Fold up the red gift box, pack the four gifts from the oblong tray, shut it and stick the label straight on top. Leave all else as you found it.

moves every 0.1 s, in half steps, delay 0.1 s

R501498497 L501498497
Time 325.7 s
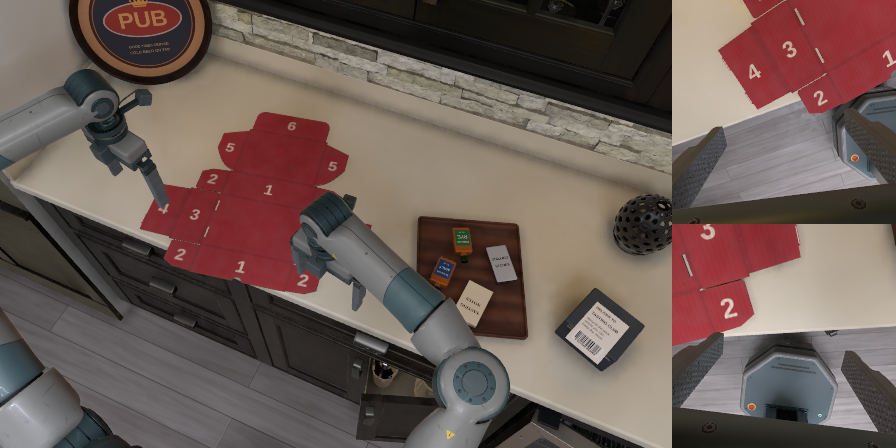C558 R499758374500600500581500442128e552700307 L399736421500600500581500442128e340670359

R501496497 L500496496
R501490497e497494502 L500490496e505492504
R500480496e497486502 L500480496e505482504
R500470496e498474504 L501470497e505472504
R500462496e498466504 L501460497e505464504
R501454497e497458502 L501452497e505456504
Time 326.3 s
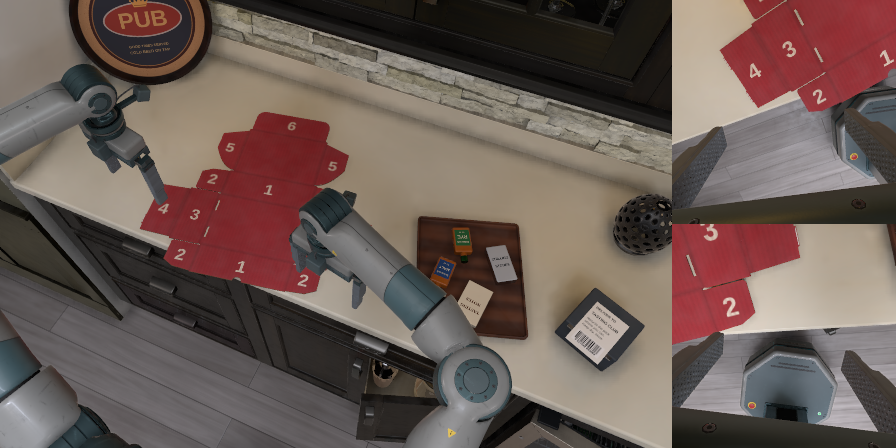C558 R499754373500600500581500442128e552698307 L399732421500600500581500442128e340667359

R501446497e495452503 L500444496e506450503
R501436497e495448503 L500436496e508446502
R501440497e495450503 L500440496e506448503
R500444496e497450502 L501444497e505450504
R500450496e497452502 L501448497e505452504
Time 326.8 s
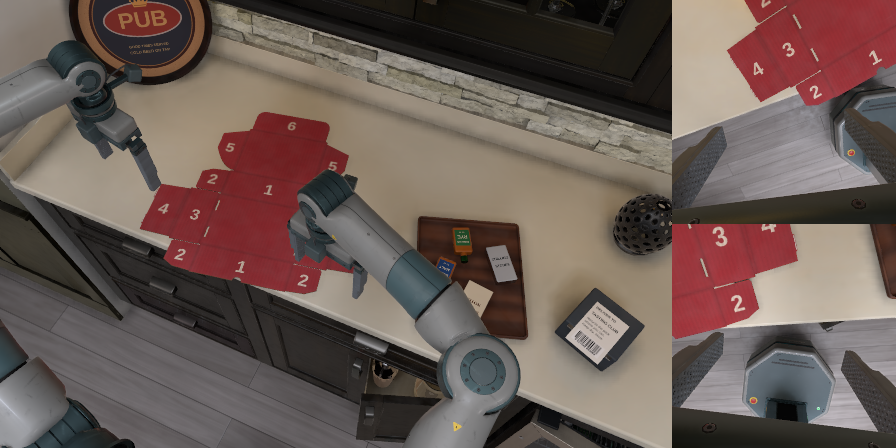C558 R499741374500600500581500442128e552686307 L399720421500600500581500442128e341656359

R501452497e497456502 L501452497e505452504
R501452497e498456504 L500450496e505452504
R501448497e498454504 L500448496e505450504
R500446496e497450502 L500446496e505450504
R500448496e497452502 L501448497e505452504
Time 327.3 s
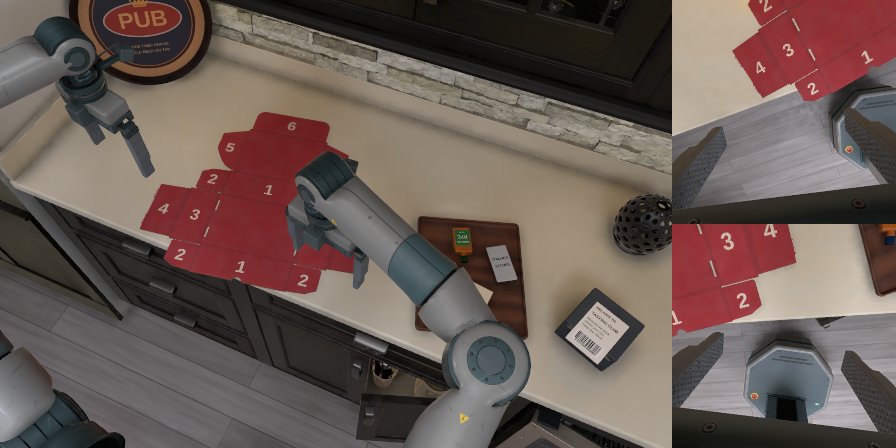C558 R499730374500600500581500442128e552675307 L399708421500600500581500442128e340645359

R500450496e497456502 L501450497e506452506
R501448497e498454504 L501448497e506452506
R501446497e497452502 L500446496e505448504
R501448497e497452502 L502446495e505450504
R500448496e497452502 L502446495e506450503
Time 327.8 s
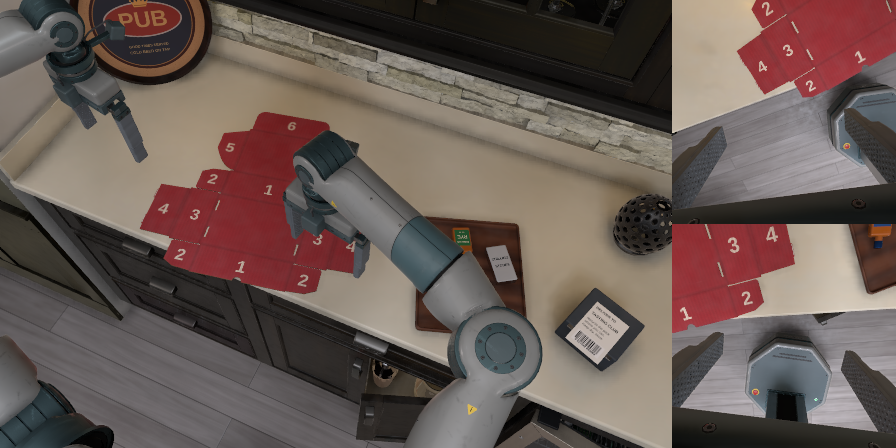C558 R499719374500600500581500442128e552664307 L399697421500600500581500442128e340633359

R500450496e497454502 L500448496e506452503
R501450497e497456502 L501450497e505454504
R501454497e498458504 L501454497e506454506
R501452497e498456504 L501452497e506452506
R500450496e498454504 L500450496e505450504
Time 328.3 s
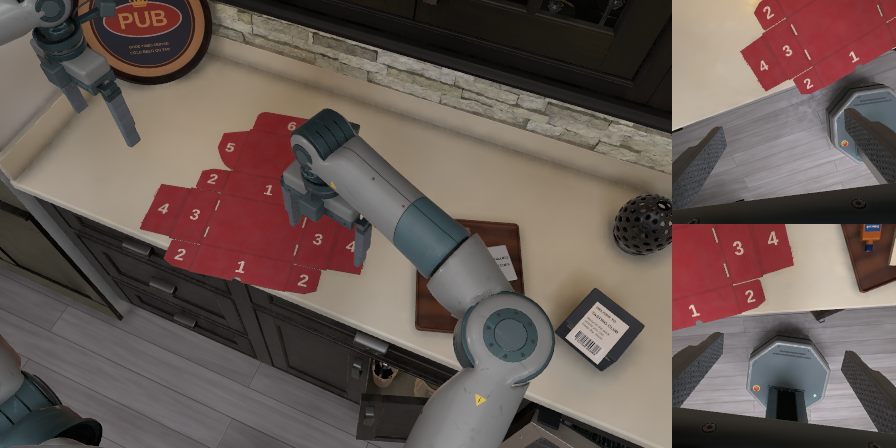C558 R499708374500600500581500442128e552652307 L399686421500600500581500442128e341622359

R502446495e497450502 L500444496e505450504
R502448495e497452502 L500446496e505450504
R501448497e495452503 L502446495e506450506
R501446497e496452505 L502446495e506448506
R501444497e495450503 L501446497e506448506
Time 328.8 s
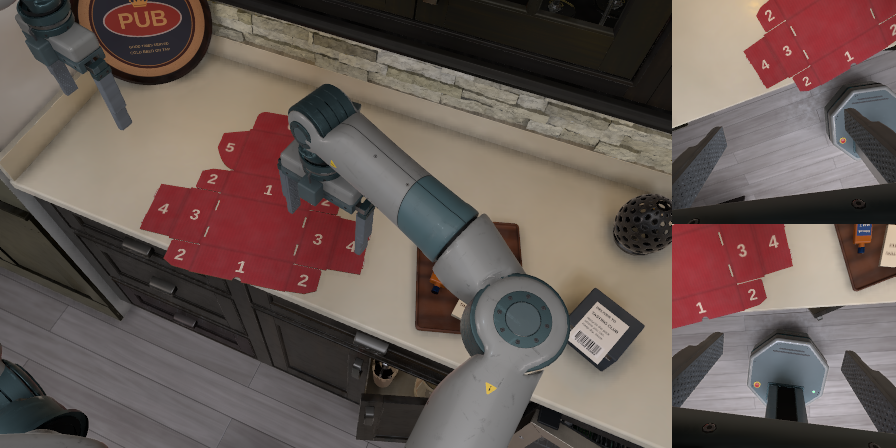C558 R499696374500600500581500442128e552641307 L399674421500600500581500442128e340611359

R500446496e497452502 L501446497e505448504
R500450496e497452502 L500448496e505450504
R500454496e498456504 L500454496e505452504
R502462495e498462504 L500462496e504458507
R500472496e498472504 L500472496e504468507
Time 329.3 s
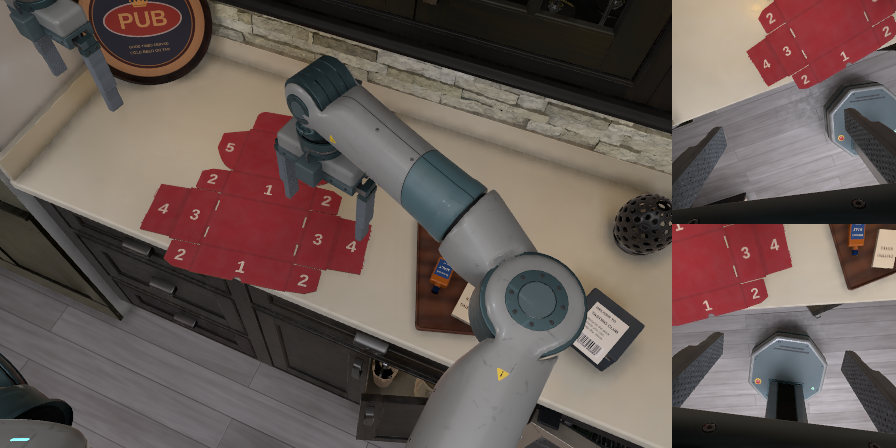C558 R499685374500600500581500442128e552629307 L399663421500600500581500442128e340599359

R501482497 L502482495
hold
hold
L501494497
hold
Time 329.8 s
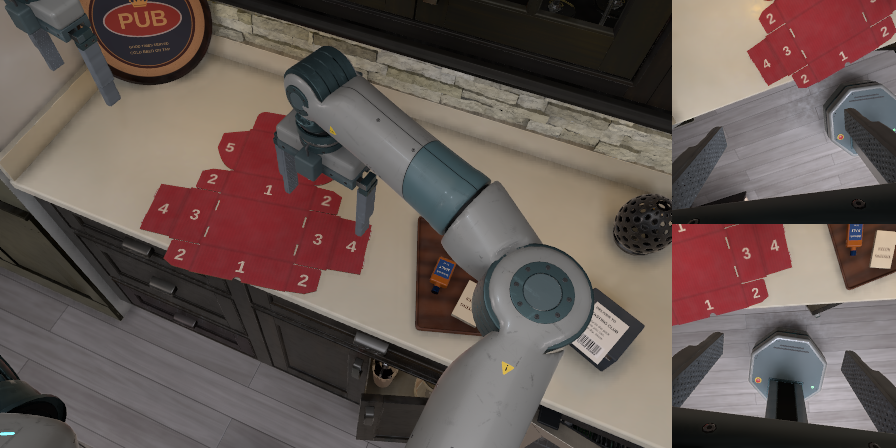C558 R499683374500600500581500442128e552625307 L399661421500600500581500442128e340595359

hold
hold
B501501503
B507503513
B515508529
B523513545
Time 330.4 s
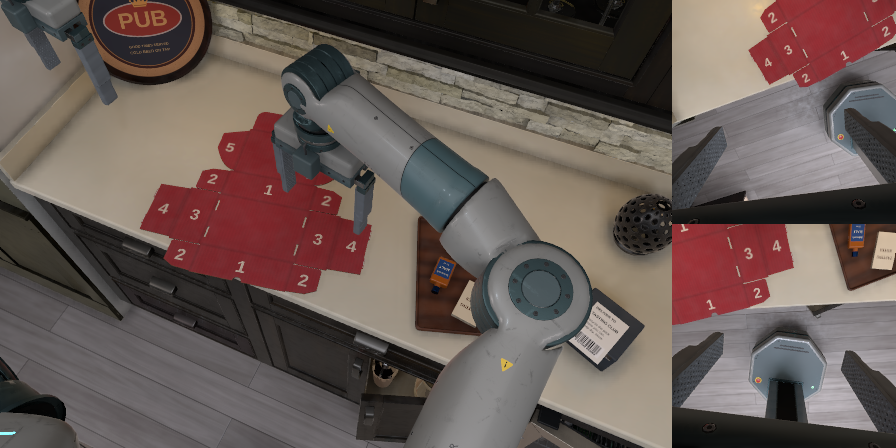C558 R498682375500600500582500443128e551625310 L397660421500600500582500443128e339595359

B528516557
B532518564
B532519566
B530518562
B526515553
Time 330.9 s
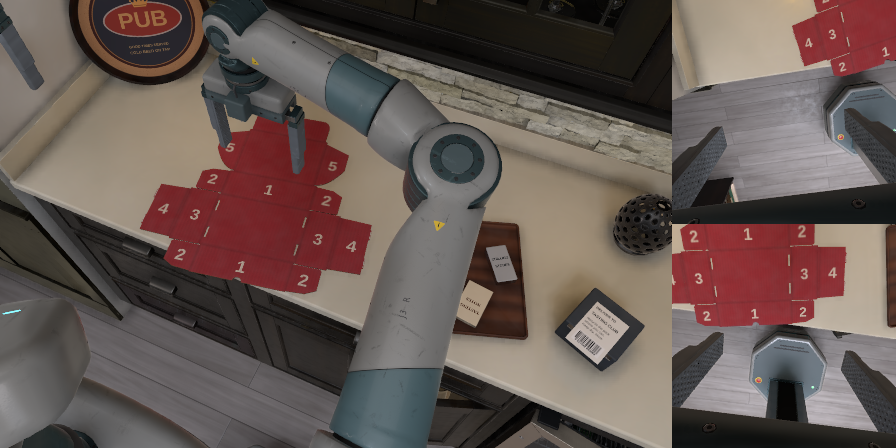C558 R467683404500600499592500462128e534625351 L359661428500600499593500462128e316595353

B519511540
B511506524
hold
hold
hold
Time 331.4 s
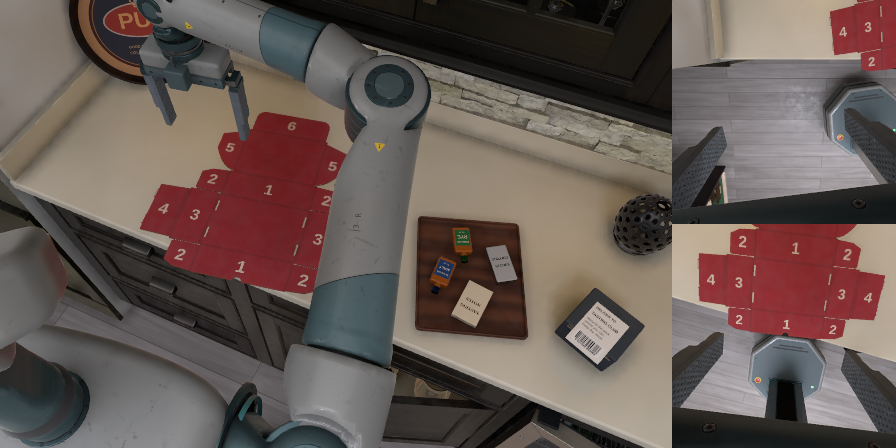C558 R447682416501600500597499474128e521625372 L336661426501600500597499474128e303595346

L501498497
hold
hold
hold
hold
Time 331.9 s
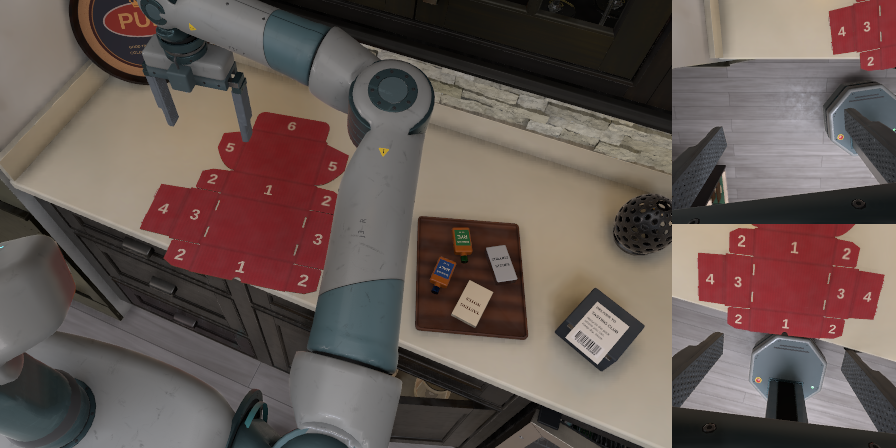C558 R447682416500600500597500474128e520625372 L337661425500600500597500474128e304595346

hold
hold
hold
hold
R506508490498512508460 L493508488502494499460
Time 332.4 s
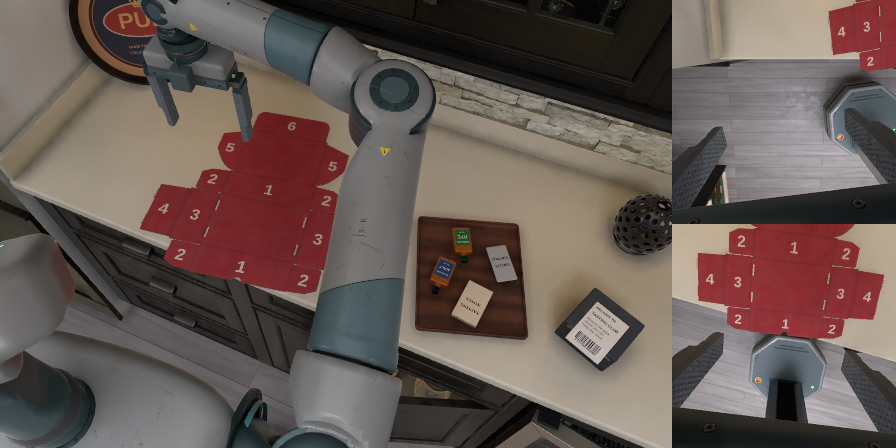C558 R448682415500600500597500474128e520625372 L338660425500600500597500474128e304595346

R512516481492526518460 L488516475503486498460
R524528470485544531460 L483528457503474498460
R531532462480556539460 L483536445504468495460
R535534457474564543460 L487548441505466493460
R534530455469566543460 L494554441503466489460
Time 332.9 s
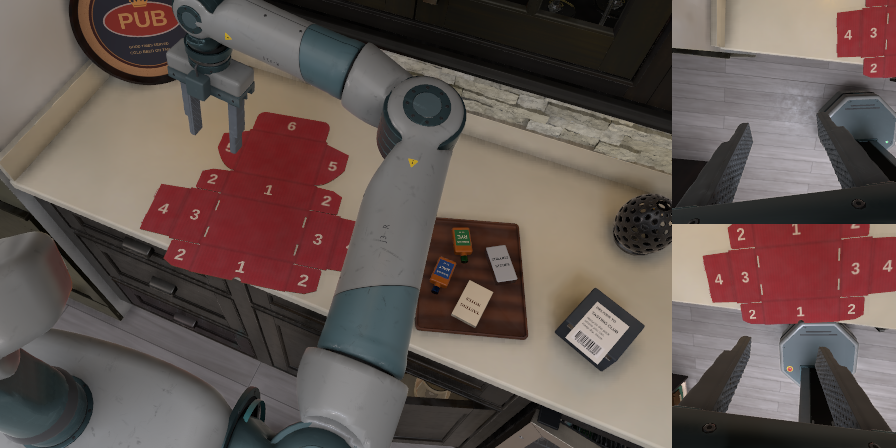C558 R451687412484598495587512452055e534633370 L334666419502600502599499487055e297600340

R535526453465568540460 L505558449504468486460
R537522452463568540483 L514558455503472485483
R539520451459566537500 L522554467505478481500
R541518451454566537500e601568427 L531548478506482478500e470574476
R543516450451566535500 L538544494508488473500e478558478
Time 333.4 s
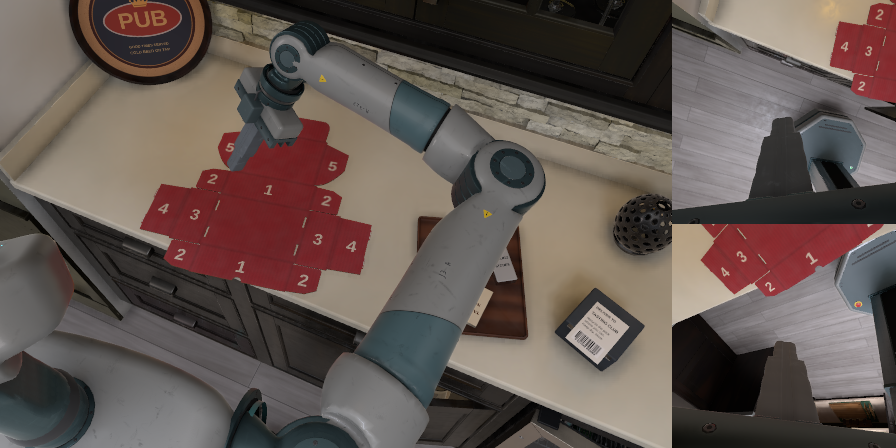C558 R459693401449585488544514411000e560651358 L335679409512599508599487511000e285620330

R546514451448564534500 L542540506510494469500e485544481
R547514453444562534500 L550542520514502464500e488540486
R546516460442562535500 L559542531517506461500
R546522467437562535500 L565544541519510460500
R548526475436560536500 L570544546520512461500
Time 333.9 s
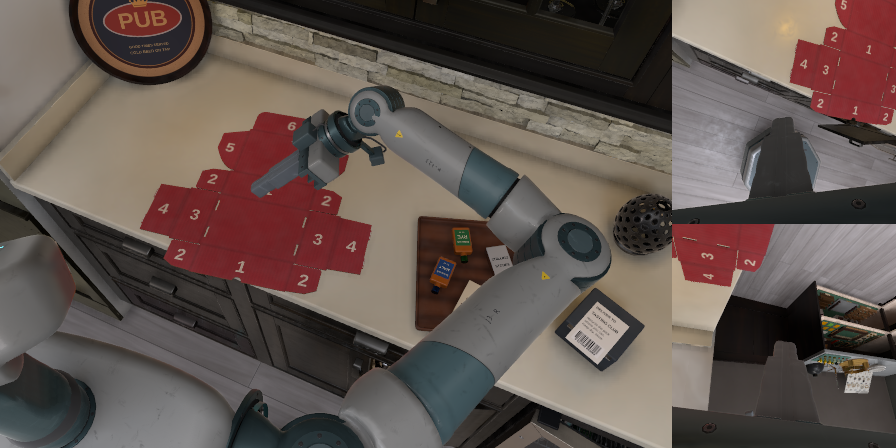C558 R469697391422562491495479402000e581664338 L346689412536592517592462512000e281630325

R549532486434558537500 L572544546519512464500
R550538495435558539500 L574544545520510466500
R552542510436560541500 L575546543517508470500
R554544522437562543500 L575546540515508473500
R557544539439564546500 L574548538511506478500
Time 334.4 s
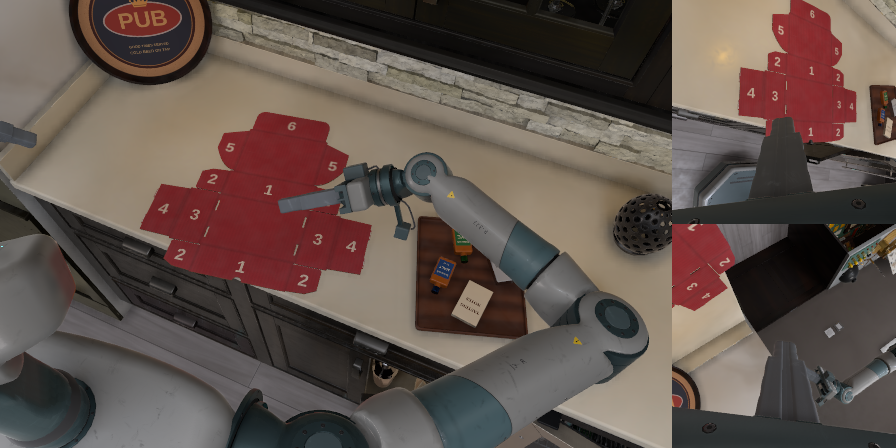C558 R479705389407535507469429437000e592678315 L362700423562574524577437497000e281642331

R559542552441566547500 L574548534505506481500
R560538562442568549500 L572550530499504487500
R558534570442570549500 L568548526494504494500
R554532575441570547500 L562550525489502501500
R547530575441570545500 L558552525485502506500
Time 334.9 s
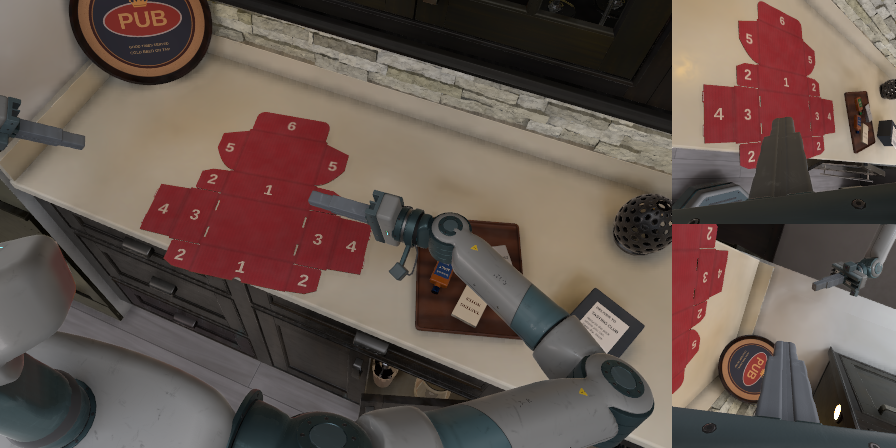C558 R492714402412512545483402493000e594691299 L378711431573565523568427492000e286661342

R536532572437568543500 L553556530484500512500
R524536567434566542500 L548560532484498516500
R515538563434564542500 L542564534485494522500
R514546557433562540500e480502557 L539566536487494526500
R520558555434564537500e471510567 L536566535490494526500
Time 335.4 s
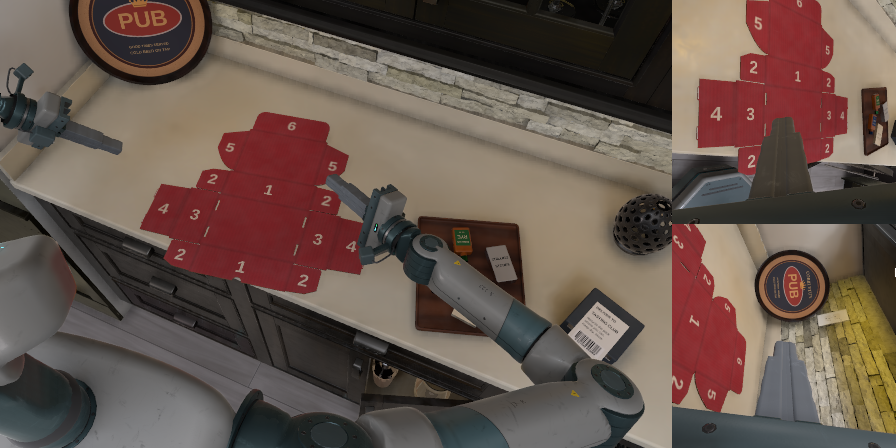C558 R500723419441519578526412541000e592694300 L390725438566574514574433501000e298678358

R527566556435566535500 L534568536492496527500
R535574558437568531500 L534568536496498530500
R542578559440568527500 L536570535499502531500
R549584558440570525500 L535570533504506532500
R549582555440570525500 L535572533506508531500
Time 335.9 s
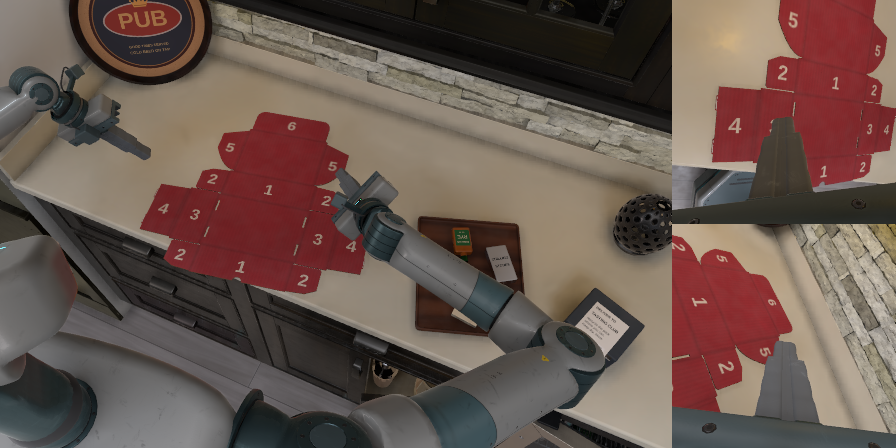C558 R507738432474549584571451550000e584698316 L398741447548587511587451506000e313687373

R542582545440572525500 L534570531510512534500
R533578534441572522500e414504599 L534566531510514534500
R518574520439572523500e407500599 L532562532513518536500
R503568505438572524500e399498594 L529558534514522538500
R479558487437570527500e394496590 L525554536517526539500
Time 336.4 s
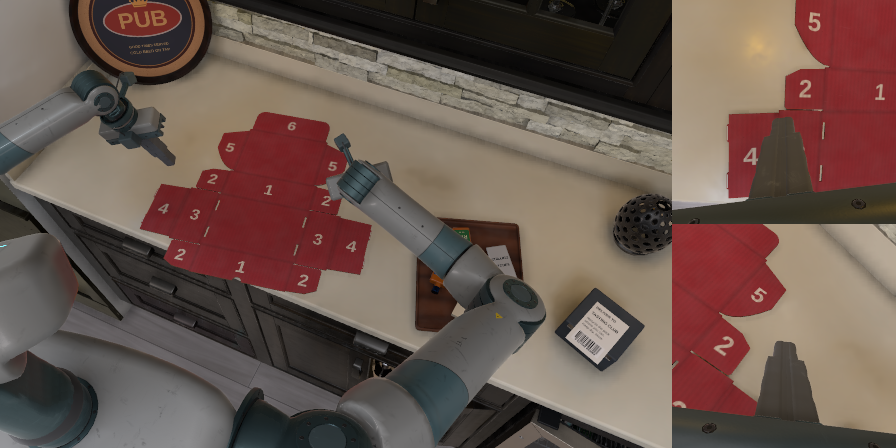C558 R515757443503581558597485516000e567700337 L406758455526596513597475495000e330692384

R463552471439562526500e393500579 L523550537517526539500
R467556475457542517500e417508552 L517558525513518527500
R481568483479520507500 L509566511
R497564490 L502564499
R500548496 L500546496
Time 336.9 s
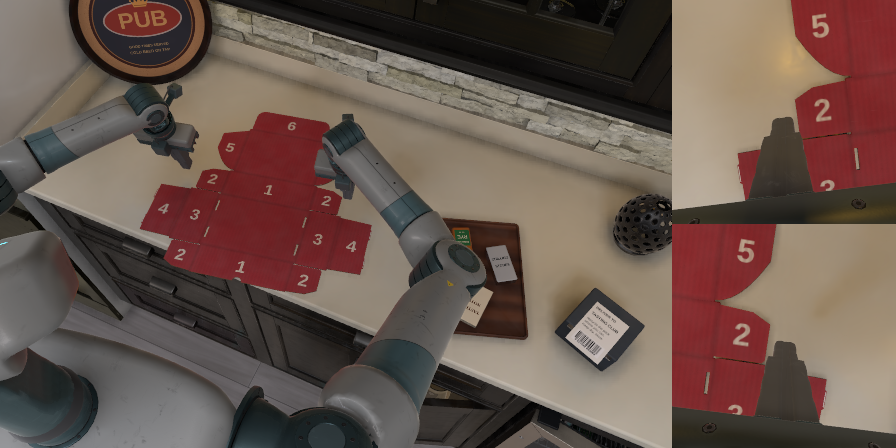C558 R510772440504598520598500478000e547701351 L410772463505598520597499478000e345695390

R503524498 L501524497
R501510497500500500500
hold
hold
hold
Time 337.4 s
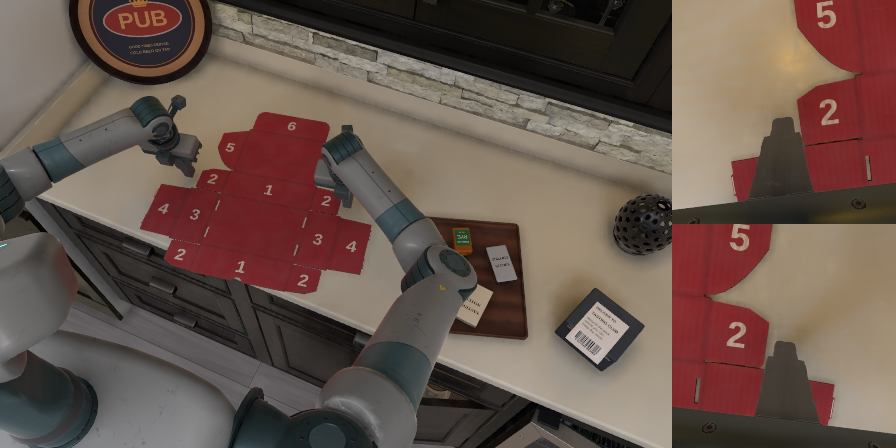C558 R510778440505598520598500478000e545704350 L410779463505598520597500478000e347698389

R501498497
hold
R502498496 L502496496
R503496494 L502494495
hold
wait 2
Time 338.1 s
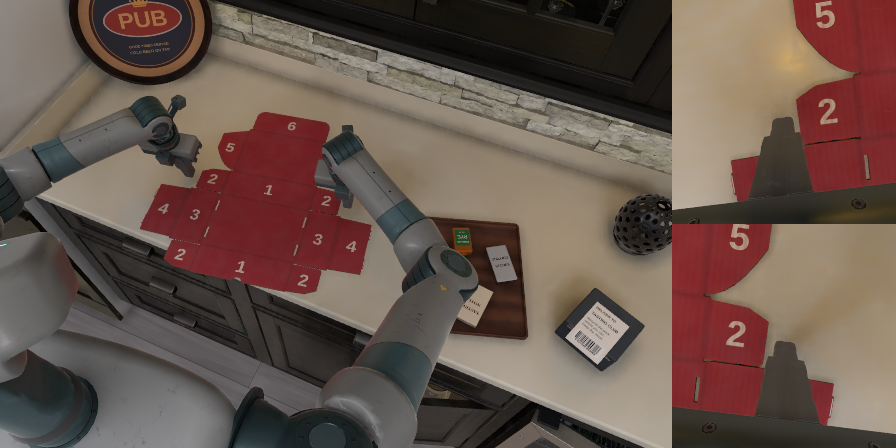C558 R510778439505598520598500478000e546704350 L410778462505598520597499478000e347698389

R499496503
R498498505 L501500497
R496510505 L503510498
R496524500 L504522500
R496532498 L504530500
R499530498 L504528500
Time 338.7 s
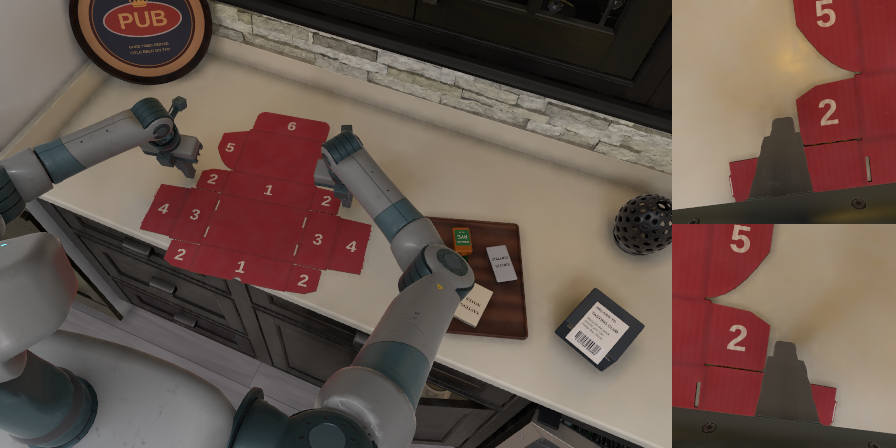C558 R509780440505598520598500478000e544705351 L411780462505598520597499478000e348699389

R499518498 L503520498501500502500
hold
R501506497
hold
hold
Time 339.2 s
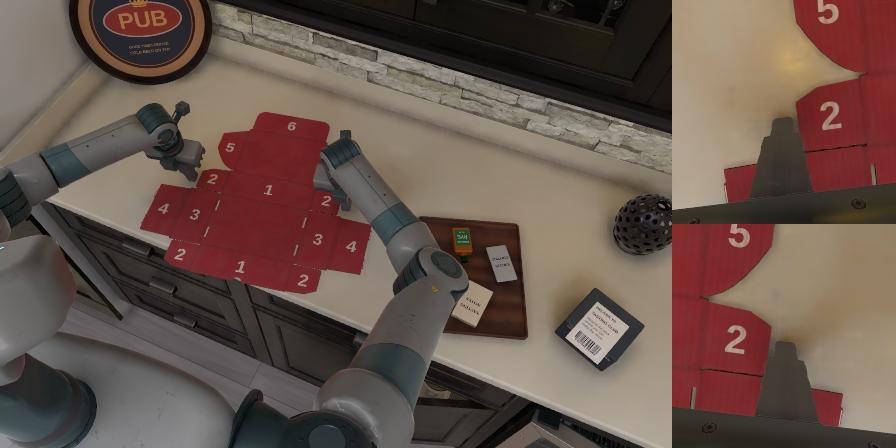C558 R509783440505598520598500478000e542706350 L411783463504598521597500478000e350701389

R488504500500502496500 L513502495499500503500
R479502503499502494500 L524500493501498506500
R477500504 L526498492
R479496503 L518494495
R485484502 L511484496
R482470501 L513468495
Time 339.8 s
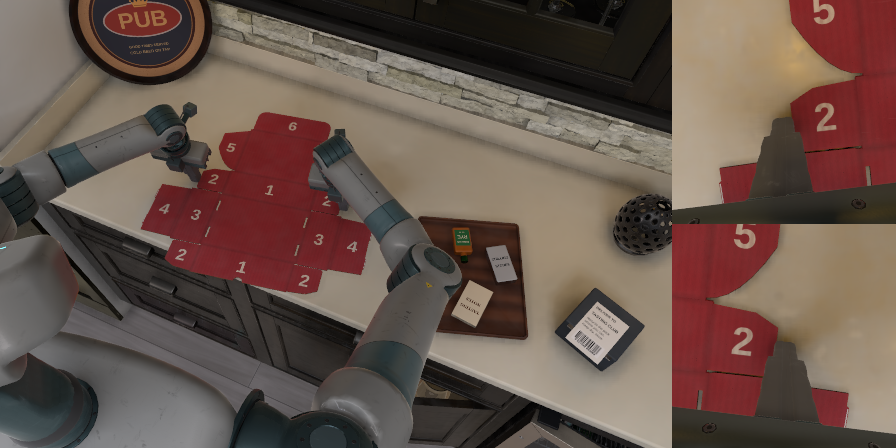C558 R508783441509598519597496477000e539706352 L413783462500598521598504479000e352701390

R478452501 L521452493
R476450502 L525450491
R495484496 L507484496
R517524493e506504494 L484524500e501504497
R518542492 L484542500
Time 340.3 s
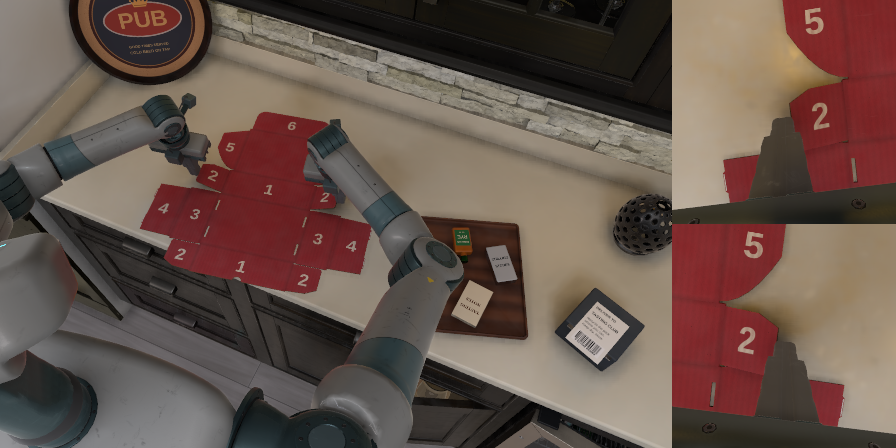C558 R506776441509598519597496477000e540703353 L414776462500598522598504479000e351698391

R505532497 L496532498
R494516497 L513508495500500500500
L523486492
R498498497 L531464489
L541448488
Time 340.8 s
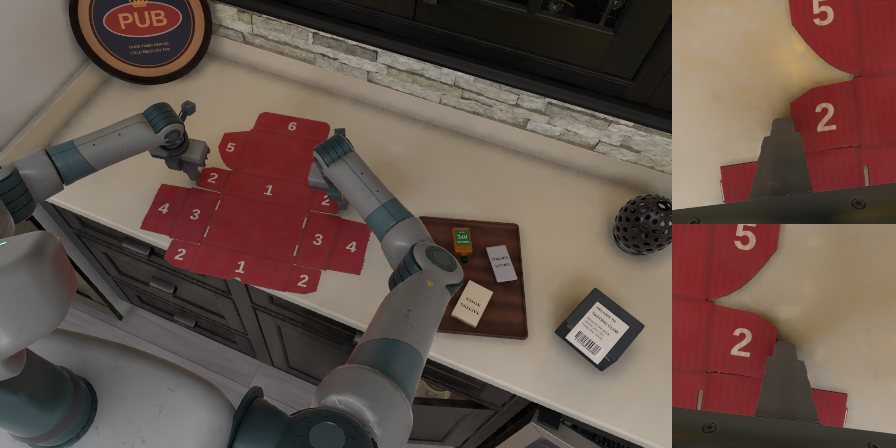C558 R507783441508598519597496477000e540705352 L413782462501598521598504479000e352700390

L555444487499502494500
L569450484498504488500
L585466480497504483500
L595488476496504481500
L585512480496502484500
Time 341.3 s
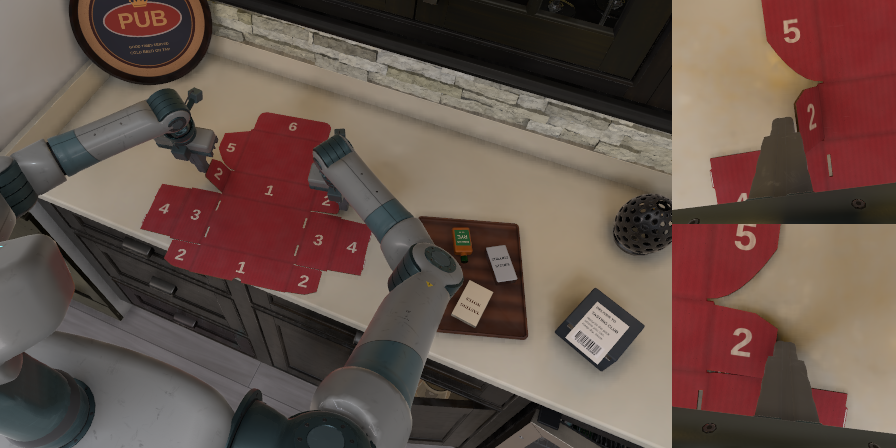C558 R507783441508598519597496477000e540705352 L423771460506598520597499477000e354697392

L573528482497502483500e537520500
L553554484498502488500
L534568488
R493490499 L515554494
R483482503 L505526497
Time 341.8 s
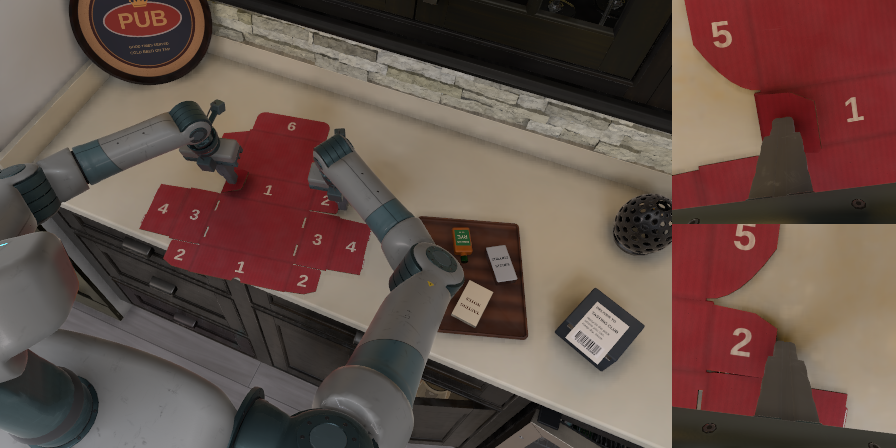C558 R507783441508598520597497477000e540705352 L439779457516597517596489476000e362703391

R501498497 L500500500500500500510
L502504496500500500505
hold
hold
hold
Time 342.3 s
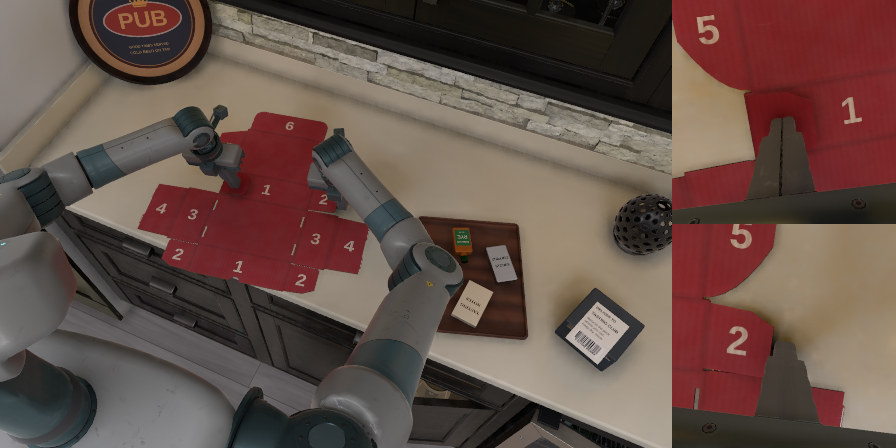C558 R507783441508598520597497477000e540705352 L439781456516597517596489476000e363704391

hold
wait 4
R495498498 L499502498
R490498499 L499506498
R482492501
R479482503499500498500
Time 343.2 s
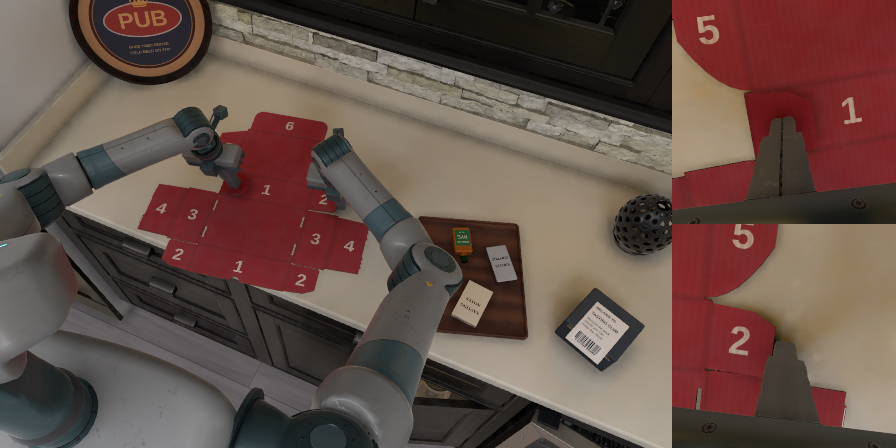C558 R506783441508598520597497477000e540705352 L439781456516597517596489476000e363704391

R473466506
R461452508
R447446512501498506500
R432450513504496511500
R416466518504496516500
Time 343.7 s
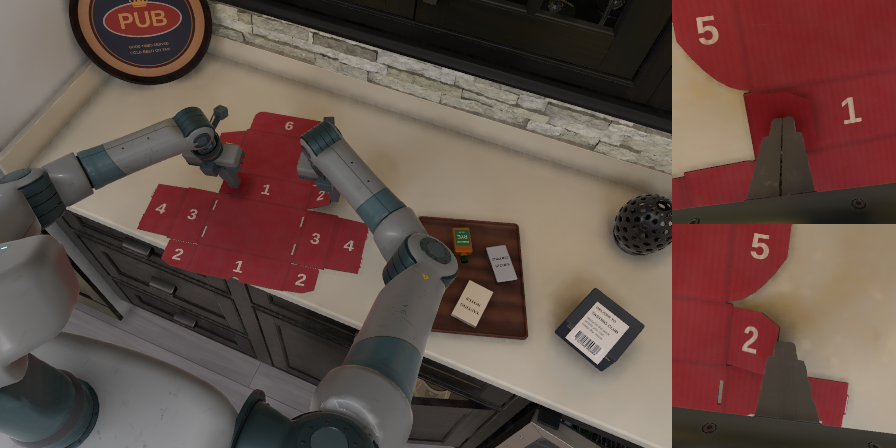C558 R501774442508598519597496477000e537702355 L439781456515597517596489476000e363704391

R408488520505496518500
R414512519504498519500
R428530515505498518500e460514507
R448554509503498514500
R468564504
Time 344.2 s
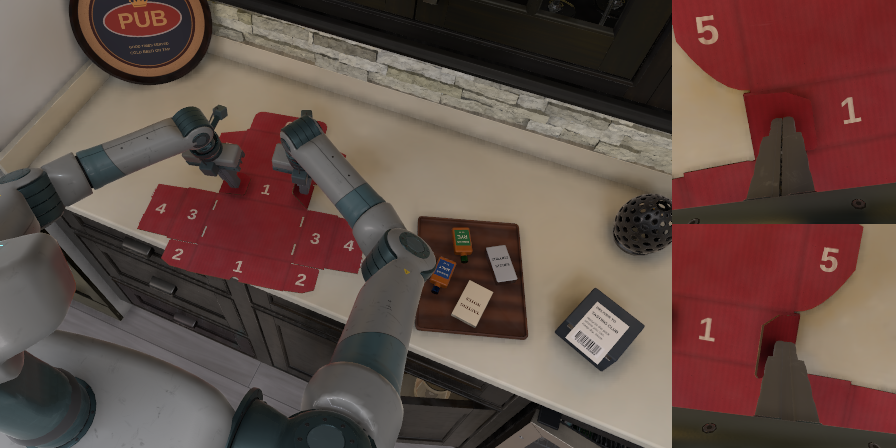C558 R482774447495597522597510480000e529703358 L439781456516597517596488476000e363704391

R485550502
R497522499 L496502498
R518486495500500496500 L479488503501500506500
R541468488499502489500 L456472507503498510500
R572464473497504483500 L423466509504496516500
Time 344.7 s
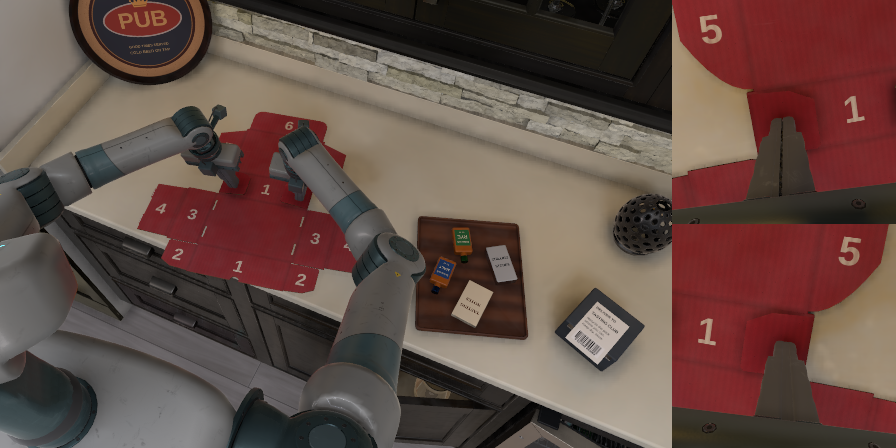C558 R481781447494597522597510480000e525706357 L437781457514597517597490476000e362704391

R590474452496504481500 L398474498505496518500
R584488418 L390486468503498514500
R563494391499502494500e596520441 L397494432
R532498374 L417498402e397496455
R510500368 L434500383e403496451
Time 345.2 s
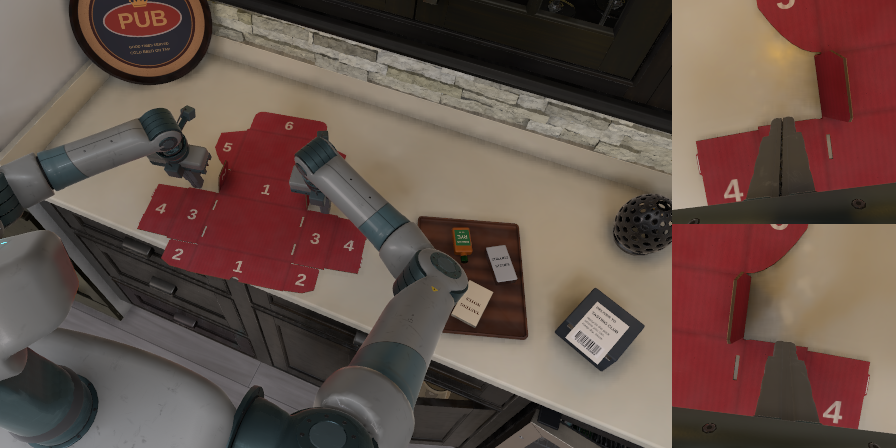C558 R497777432505598521597500478000e542707350 L415777451505598520597500478000e346700387

R499504365 L446502376
R495504365 L450504374
R493504370 L452504378
R493504378 L455502383
R496502395 L460502401
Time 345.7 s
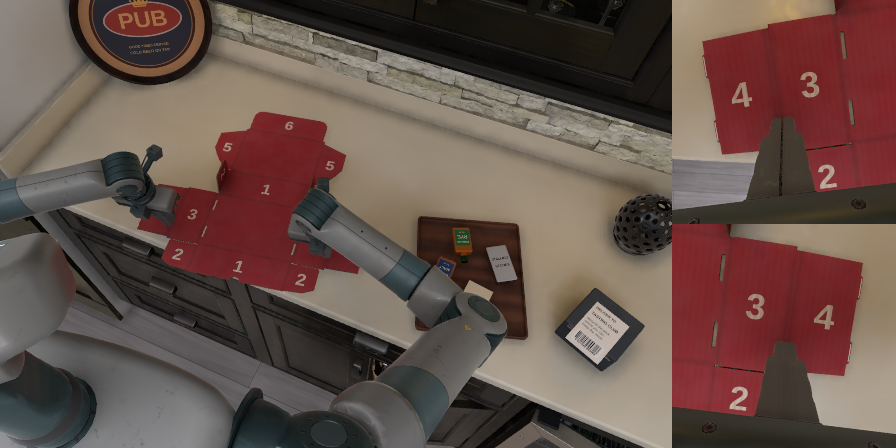C558 R497777402505598521597500478000e557714333 L402778424505598521597500478000e324700375

R497502417e522510467 L470502423
R497500451 L483502454
L494500478
hold
hold
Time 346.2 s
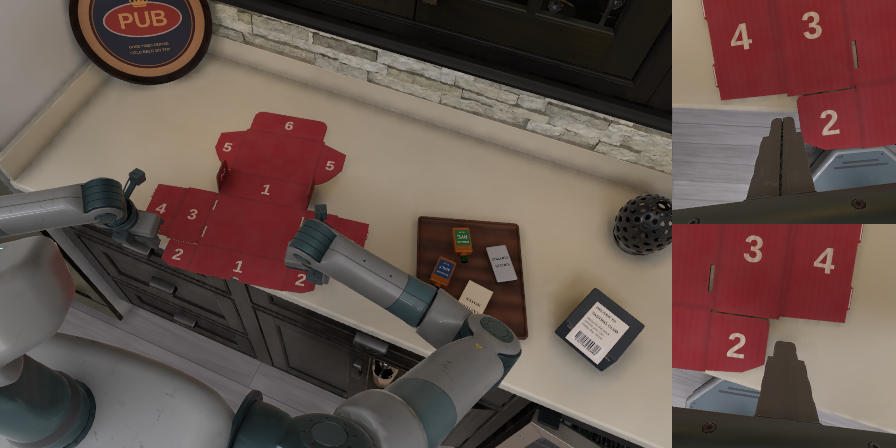C558 R496778388505598521597500478000e562716326 L397778411505598520597500478000e315699367

hold
R498510497499500498500 L502510496501500502500
R496524498500500496500 L504522495502498503500
R495532498499500494500 L507530496501498506500e521516509
R493530499 L508526498501498506500
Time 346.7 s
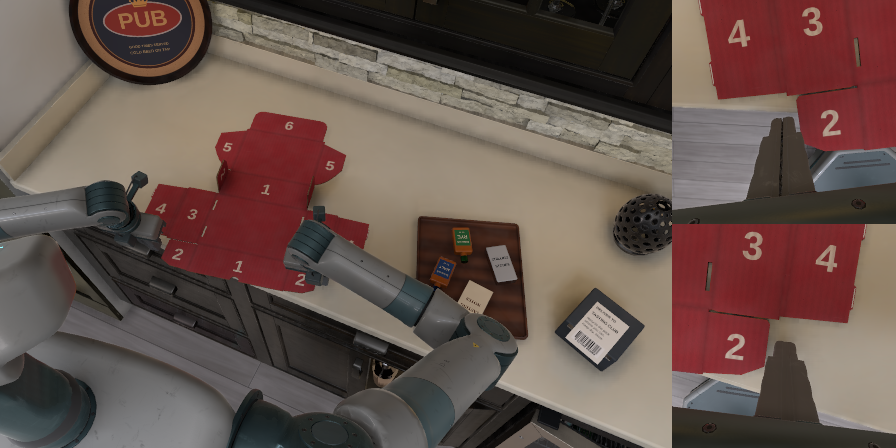C558 R496781389506598520597498478000e561717326 L397781411503598521598501478000e316700367

R485518502 L514516497
R480508502 L519506494
R482500501500500500500 L518498492
R487496501 L511494496
R487484501 L511482496
